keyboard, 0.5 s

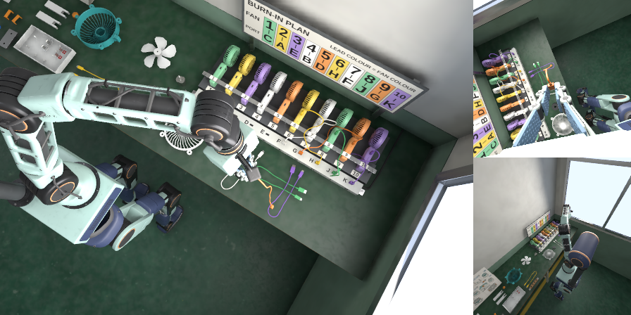R 13 779 126, 21 96 -17, -63 1 -77, 15. Base. Camera 1232, -1 98 20, 100 1 0

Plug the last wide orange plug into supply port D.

> x15
